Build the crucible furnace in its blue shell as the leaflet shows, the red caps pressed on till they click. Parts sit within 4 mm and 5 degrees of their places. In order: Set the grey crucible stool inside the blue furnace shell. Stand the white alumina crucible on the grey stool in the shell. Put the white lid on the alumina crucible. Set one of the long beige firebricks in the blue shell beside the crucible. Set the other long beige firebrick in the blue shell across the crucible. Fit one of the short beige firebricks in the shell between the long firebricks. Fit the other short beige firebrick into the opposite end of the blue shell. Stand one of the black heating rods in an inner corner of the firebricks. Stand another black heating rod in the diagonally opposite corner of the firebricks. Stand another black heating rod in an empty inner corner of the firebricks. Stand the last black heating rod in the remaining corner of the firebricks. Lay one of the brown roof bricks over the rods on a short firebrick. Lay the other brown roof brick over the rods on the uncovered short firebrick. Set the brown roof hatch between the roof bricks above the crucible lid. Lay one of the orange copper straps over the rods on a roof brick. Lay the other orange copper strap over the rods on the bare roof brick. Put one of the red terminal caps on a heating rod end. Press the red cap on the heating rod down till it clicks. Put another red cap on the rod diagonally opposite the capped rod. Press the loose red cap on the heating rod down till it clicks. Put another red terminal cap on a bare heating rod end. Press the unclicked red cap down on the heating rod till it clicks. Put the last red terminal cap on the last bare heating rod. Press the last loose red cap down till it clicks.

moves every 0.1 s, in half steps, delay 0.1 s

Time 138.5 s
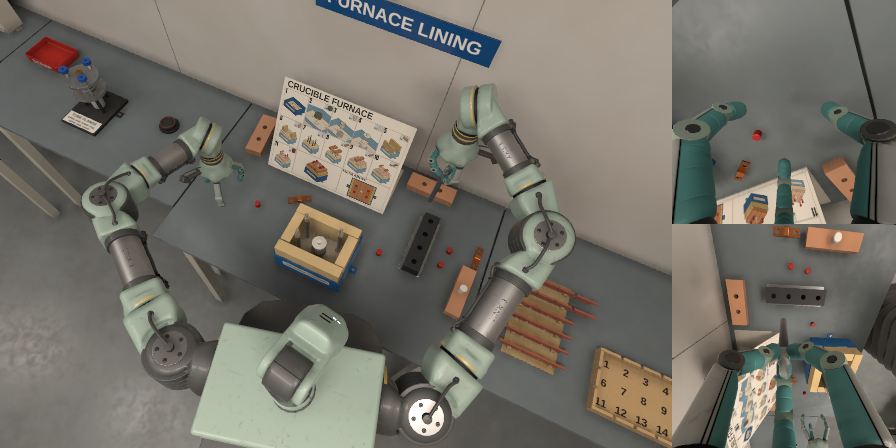C563 R579707389500600500423500437007t500488646i510506646m491505646e605664324 L433767410500600501409500542094t500555647i548472647m452473647e394699352

R376458440498454501500e472480511
R371476438498454501500
R371488438500452500500
R368494437501452502500
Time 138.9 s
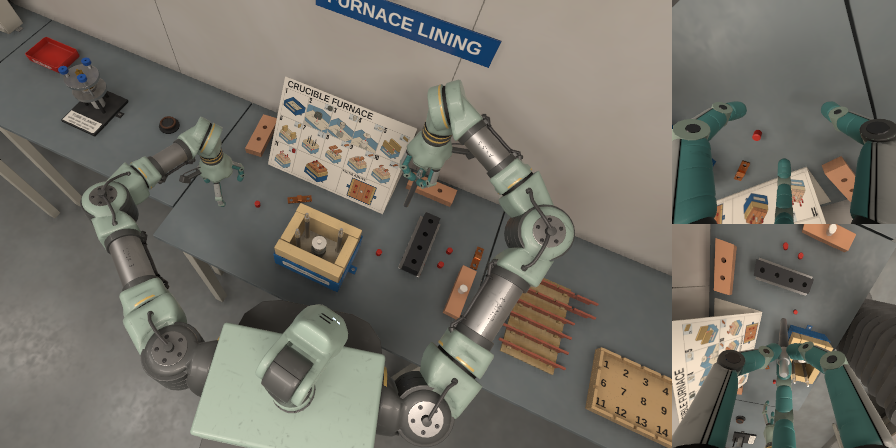C563 R560701380500600499441500419007t500488646i510506646m491505646e601658324 L433767410500600501409500542094t500555647i548472647m452473647e394699352

R368500437501452502500
R370510436499454503500
R372522437498454501500i471481474m530484475
R379542441498456501500
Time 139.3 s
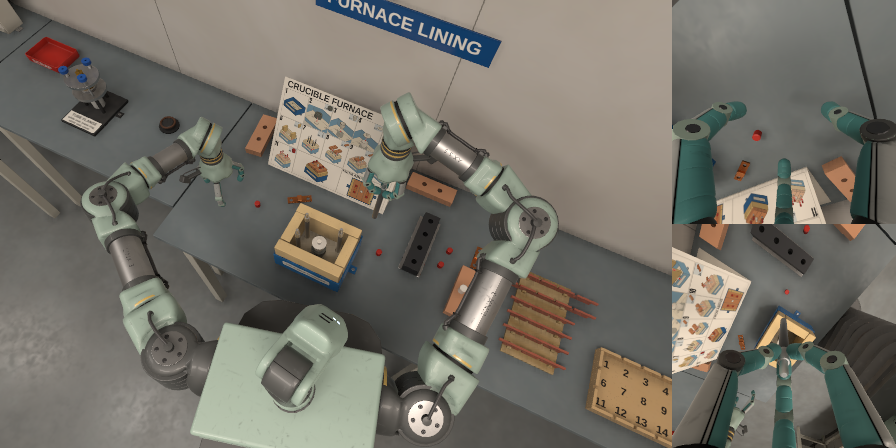C563 R539701370500600500464500407007t500488646i510506646m491505646e594658328 L433767410500600501409500542094t500555647i548472647m452473647e394699352

R387564445498458501500
R404586453499460503500
R421606460501462502500
R442620470501464502500
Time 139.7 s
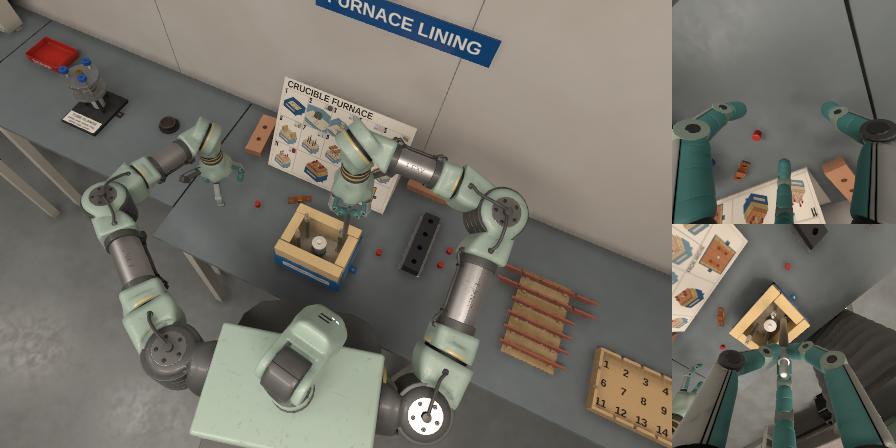C563 R521712362500600499487499401007t500488646i510506646m491506646e585663335 L433767410500600501409500542094t500555647i548472647m452473647e394699352

R460630477501466502500
R477628484501472502500e487594524
R489616490501480502500e499590516
R497594493500488500500
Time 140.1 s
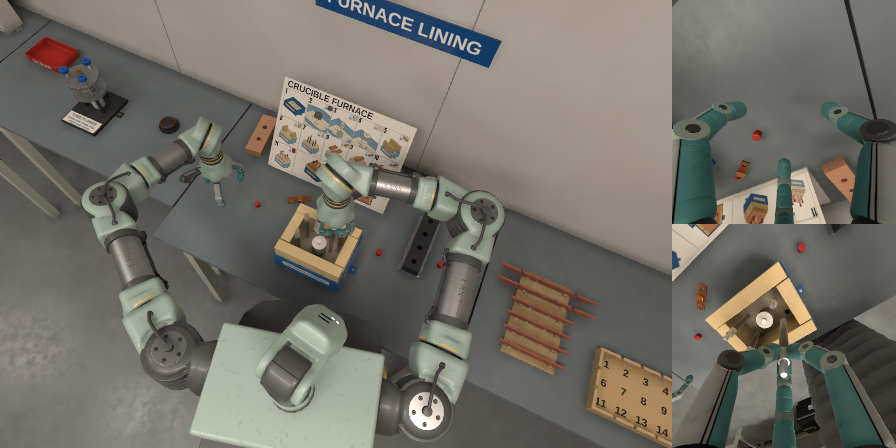C563 R514732359500600499505499400007t500488646i510506646m491506646e581676340 L433767411500600501409500542094t500555647i548472647m452473647e394699352

R500572496
R500548496500498500500
R501526497
hold
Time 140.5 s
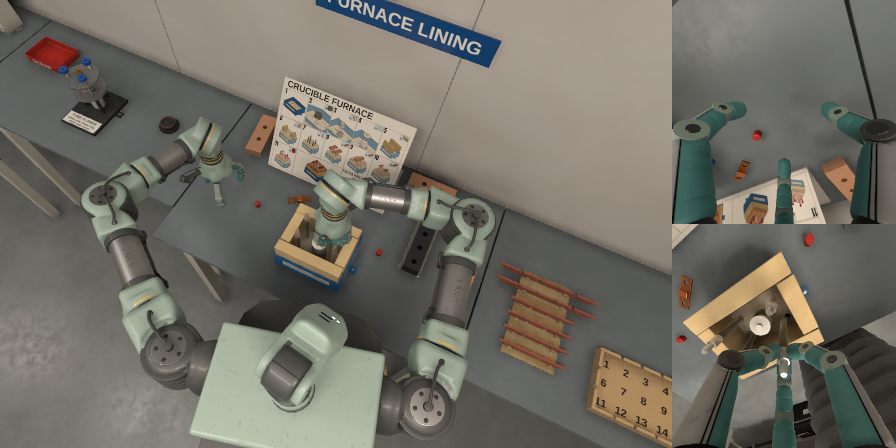C563 R513744359500600499508499400007t500488646i510506646m491506646e581686341 L433767410500600501409500542094t500555647i548472647m452473647e394698352

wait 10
R504496498
hold
hold
hold
R506510488
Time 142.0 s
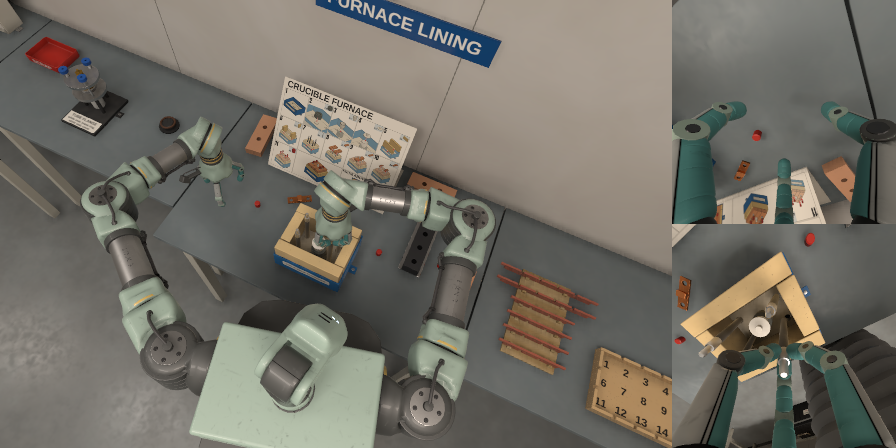C563 R514745359500600499508499400007t500488646i510506646m491506646e582687341 L433767410500600501409500542094t500555647i548472647m452473647e394698352

R509520482502500499500
R510528480
R510526484
R506524490
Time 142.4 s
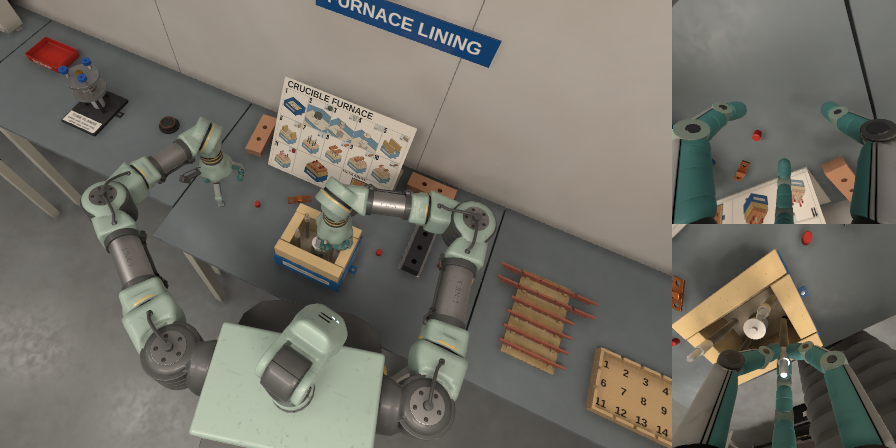C563 R515748357500600500508500400007t500488646i510506646m491506646e583689341 L433767410500600501409500542094t500555647i548472647m452473647e394698352

R504524494
R503528496
R501530497
R501524497
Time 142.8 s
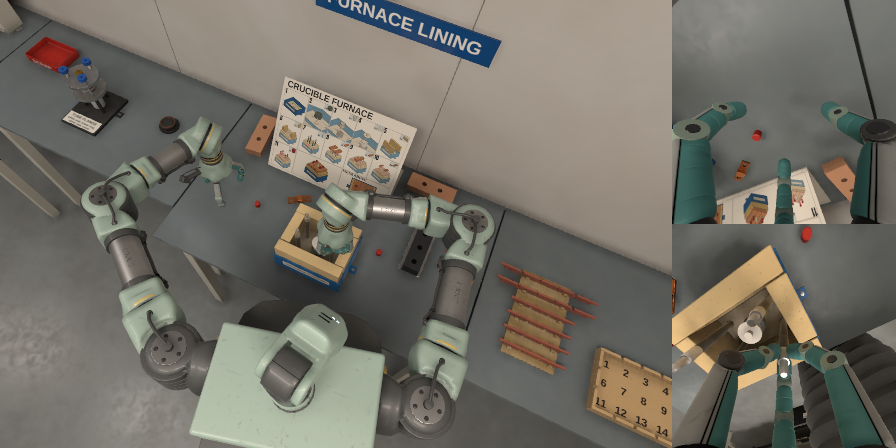C563 R515753357500600500508500400007t500488646i510506646m491506646e583692341 L433767410500600501409500542094t500555647i548472647m452473647e394698352

hold
hold
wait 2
Rt500513493i484489489m516491489
Rt500499500i499500500m501500500
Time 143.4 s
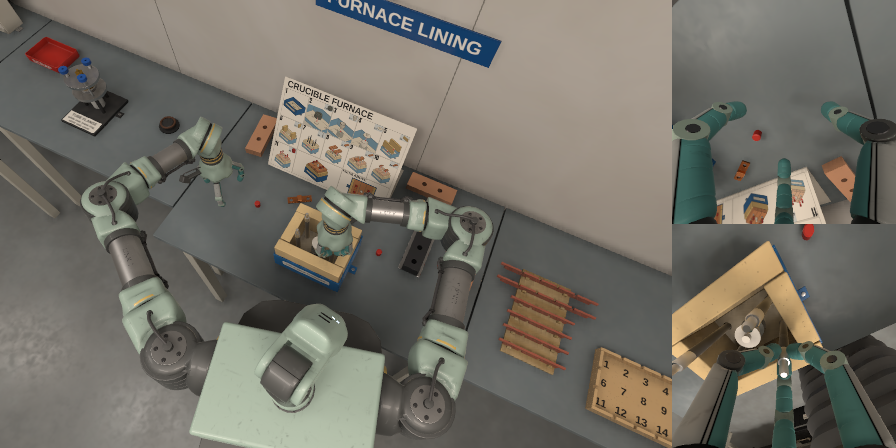C563 R515756357500600500508500400007t500488646i510506646m491506646e583694341 L433767410500600501409500542094t500555647i548472647m452473647e394698352

Rt500499500i501501500m499501500
Rt500498500i502501500m498501500
Rt500497499i503501499m497501499
Rt500493500i506503500m493504500
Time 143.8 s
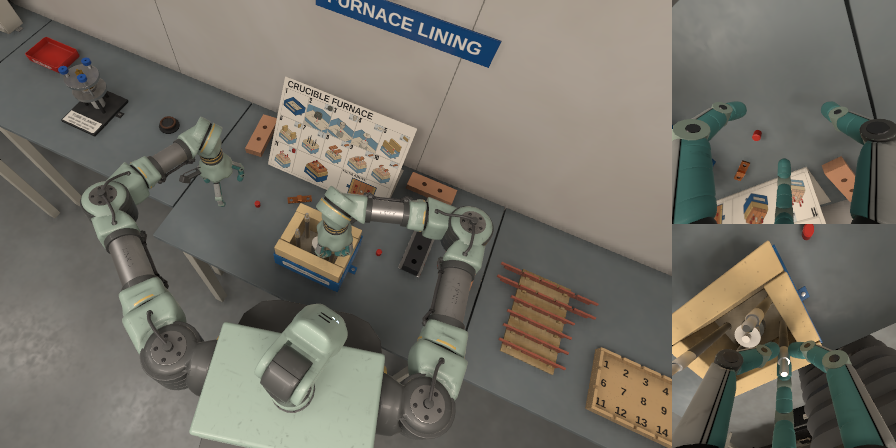C563 R515755357500600500508500400013t500485646i513507647m488507647e583694341 L433767410500600501409500542094t500555647i548472647m452473647e394698352

Rt500493500
Rt500496500i504503500
Rt500499500
Ri501501500
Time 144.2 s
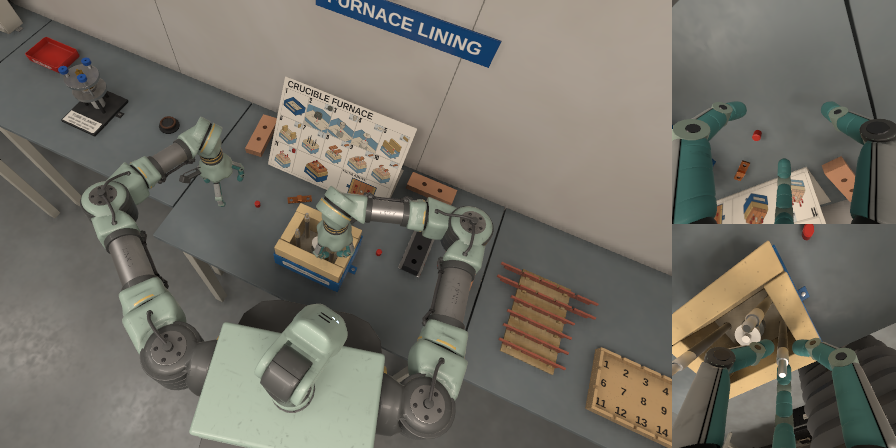C563 R515755357500600500508500400026t500478646i518510646m482511647e583694341 L433767410500600501409500542094t500555647i548472647m452473647e394698352

R504488498
R504470498
R502442499
R501418497
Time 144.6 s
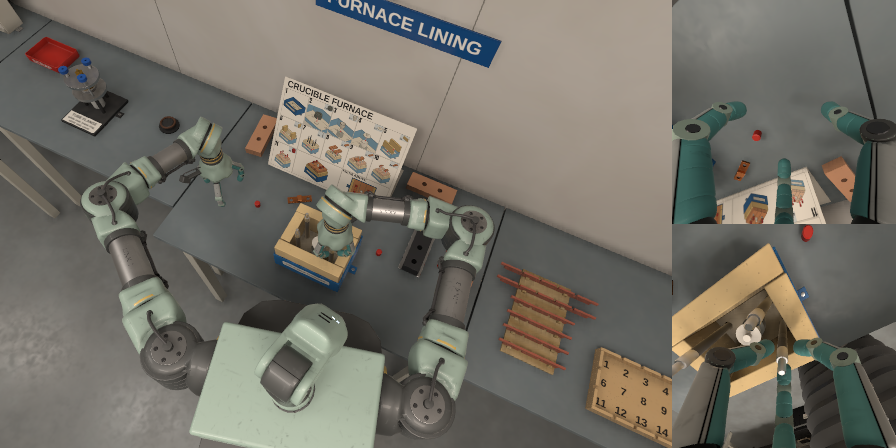C563 R515753357500600500508500400027t500479646i518511646m482511647e583693341 L433767411500600501409500542094t500555647i548472647m452473647e394698352

R501408497
R500414496
R501436497
R501462497
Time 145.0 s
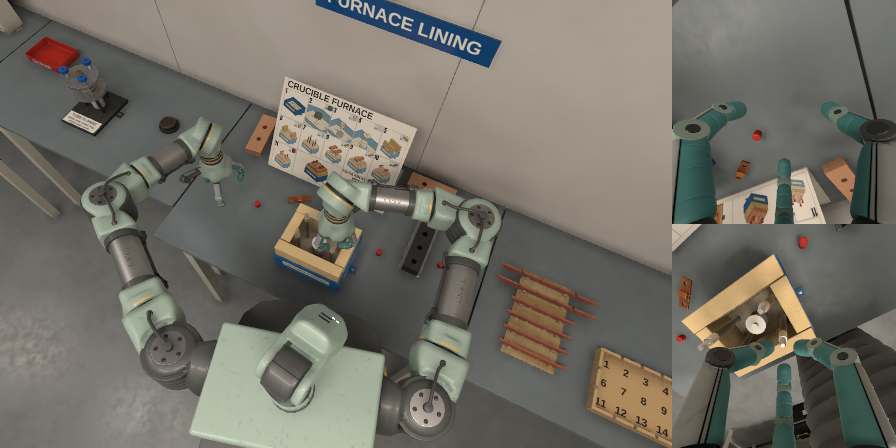C563 R515740357500600500508500400027t500479646i518511646m482511647e583684340 L433767410500600501409500542094t500555647i548472647m452473647e394698352

hold
hold
hold
hold
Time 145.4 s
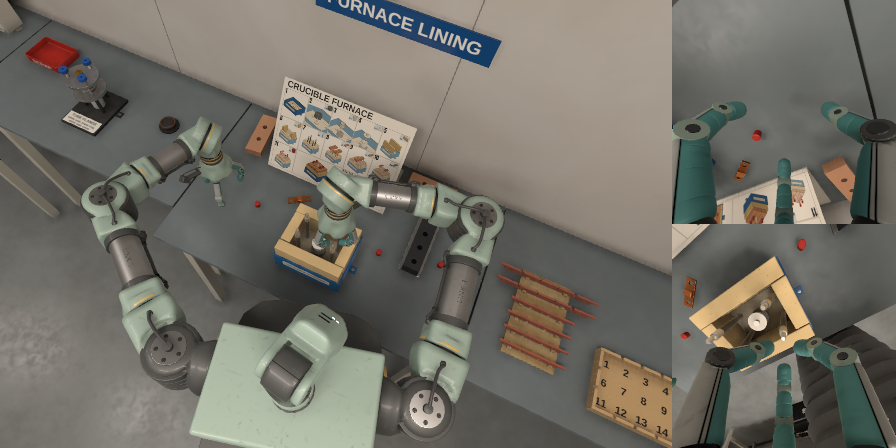C563 R515737357500600500508500400027t500479646i518511646m482511647e583681340 L433767411500600501409500542094t500555647i548472647m452473647e394698352

hold
B500502509
B500504525
B500507544
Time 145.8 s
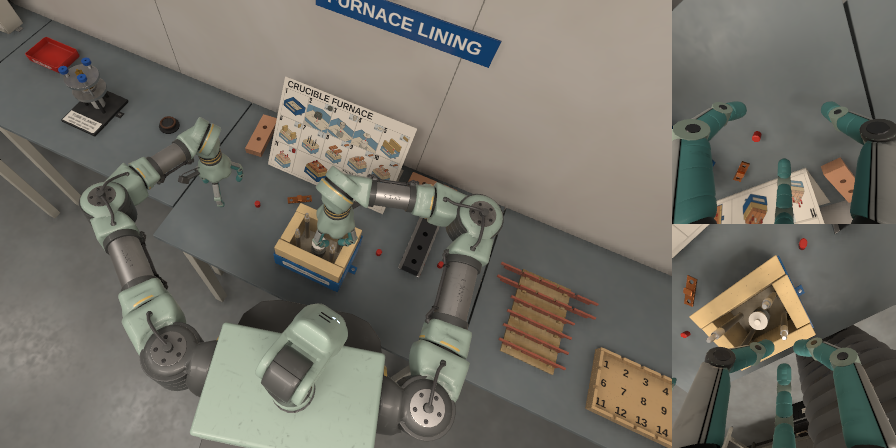C563 R514737357500600500510500400027t500479646i518511646m482511647e582681341 L431767410500600501409500541094t500555647i548472647m452473647e393698351

B500510558
B501512564
B501511562
B500509553
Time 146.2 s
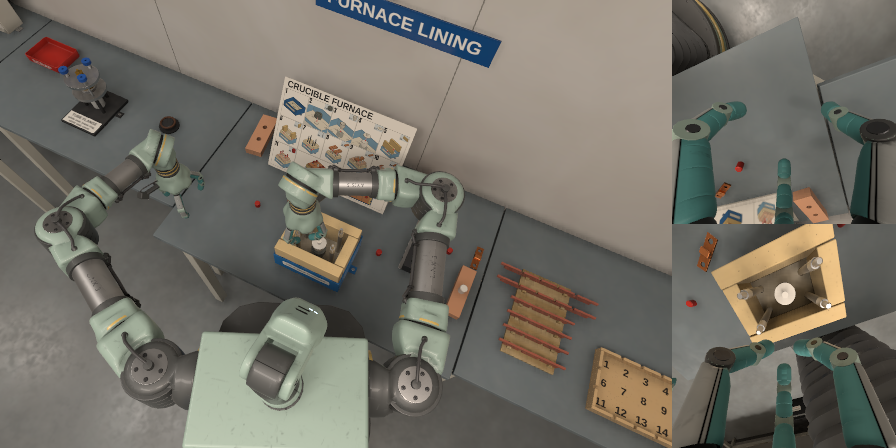C563 R492737359500600500526500403027t500479646i518511646m482511647e565681353 L402767398500600501403500526094t500555647i548472647m452473647e376698336

B500506538
B500503519
B500502513
B501504524
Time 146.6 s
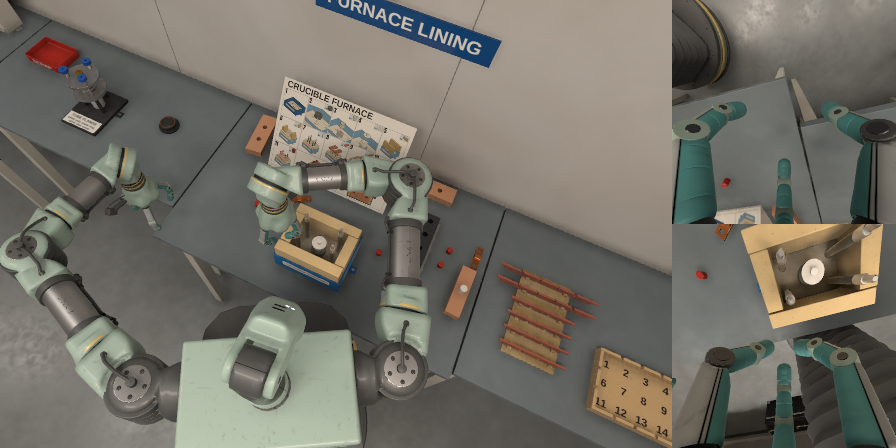C563 R481737359501600500535500406027t500479646i518511646m482511647e551681361 L387767389500600501401500516094t500555647i548472647m452473647e365698322

B502507543
B503509557
B503511563
B503511561
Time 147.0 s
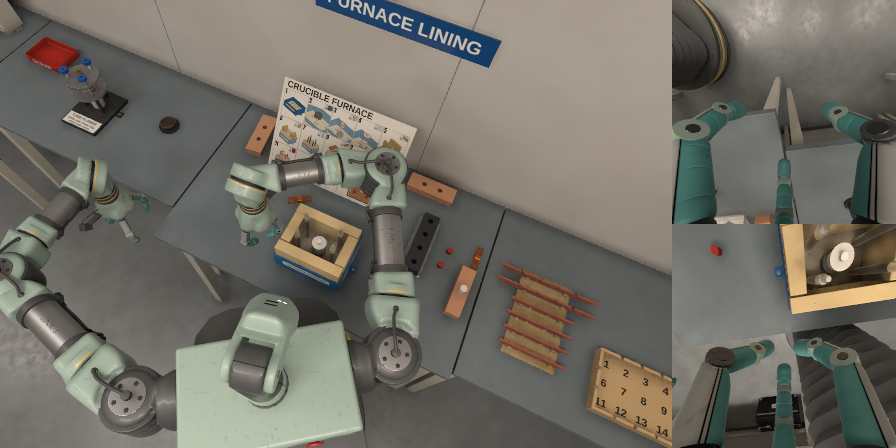C563 R465737358500600500546500411027t500479646i518511646m482511647e537681368 L369767376500600500400500504094t500555647i548472647m452473647e357698309

B502509552
B501506536
B501502517
hold
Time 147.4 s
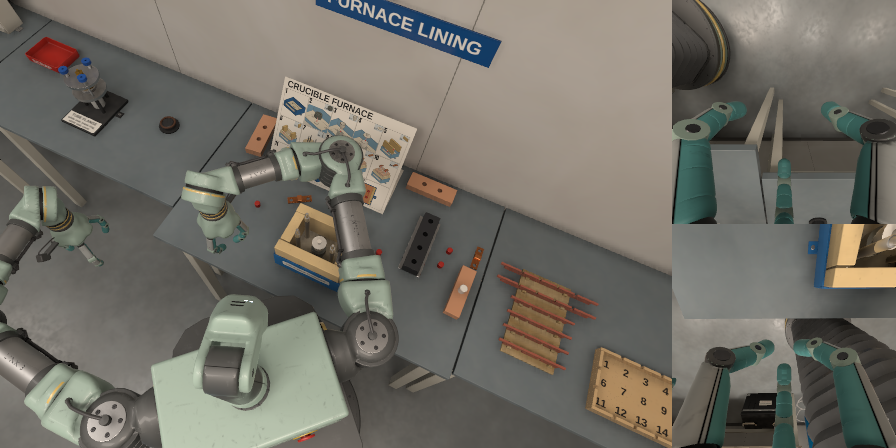C563 R448737354501600500557500418027t500479646i518511646m482511647e516681374 L350768359500600501400500491094t500555647i548472647m452473647e346698289

hold
hold
hold
hold
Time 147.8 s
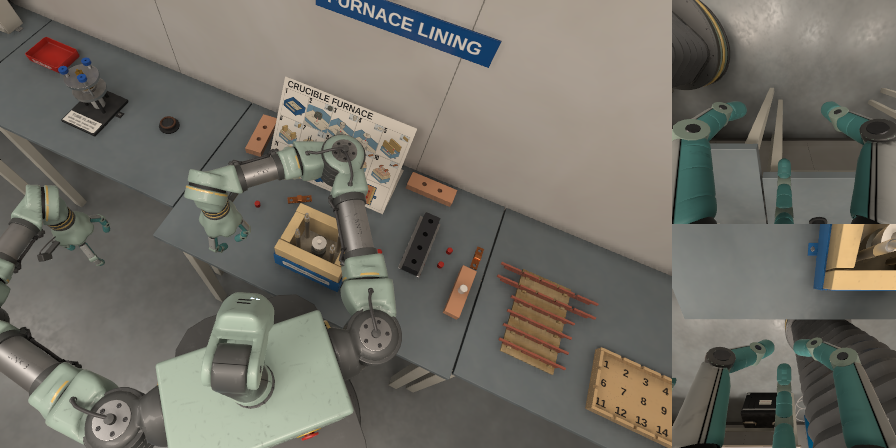C563 R449737355500600500557500418027t500479646i518511646m482511647e516681375 L351767360500600500400500491094t500555647i548472647m452473647e346698289

hold
hold
hold
R521490508t500495500i504502500m496502500 L504496498
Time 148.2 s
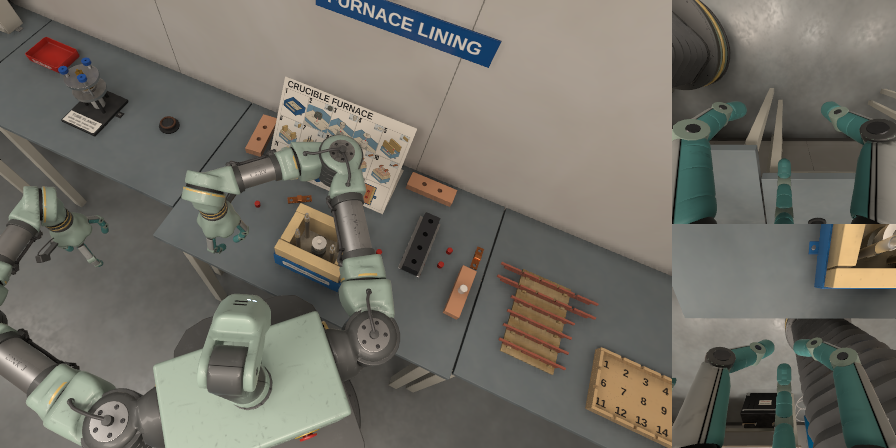C563 R448737354500600500557500418027t500479646i518511646m482511647e515681375 L350767359500600501400500491094t500555647i548472647m452473647e346698289

R542484518500502500500t500487500i511507500m489506500
R575482533500508500500t500480500i518510500m482510500
R604488546501514502500t500475500i523513500m477513500
R624494556501520502500t500478500i521512500m479512500
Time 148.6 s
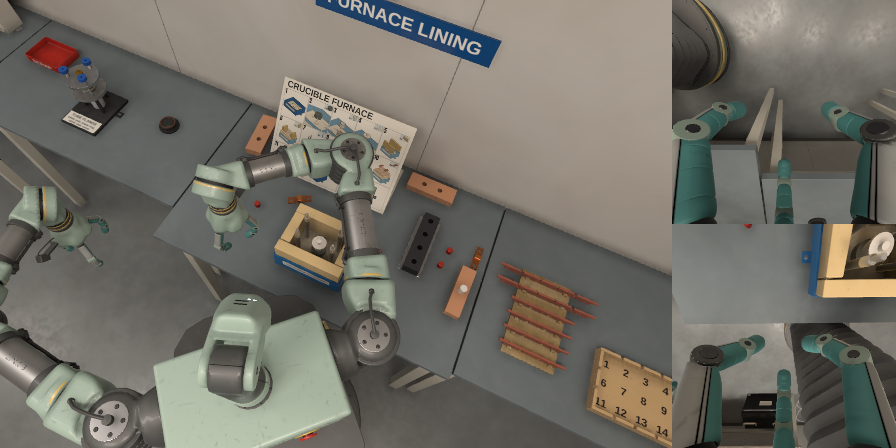C563 R455735358500600500556500417056t500463647i531518647m470518647e521680375 L350768359500600501400500491094t500555647i548472647m452473647e346698289

R633500561503524501500
R636504562502526499500
R636508562502528499500
R636508562502530499500t500499500
